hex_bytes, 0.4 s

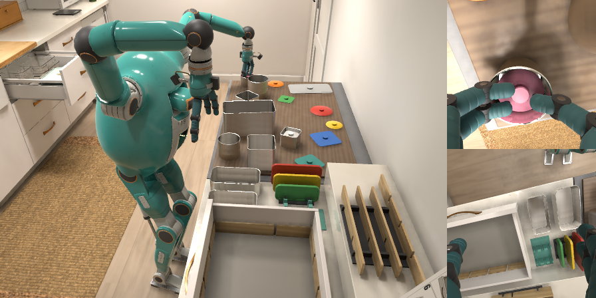R -65 492 877, 0 100 0, 28 0 96, 126, tips 0 -75 146, 12 74 147, -12 74 147. L 111 802 1943, 0 100 0, -38 0 -92, 16, tips 0 17 129, 12 -15 131, -12 -17 132. Base. Camera 1731, -1 55 83, 100 3 0

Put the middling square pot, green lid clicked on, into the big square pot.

8008008008008008000008008008008008008008008008008008007CC800800800CFF80081A8008007CE8018007E37F3800800800
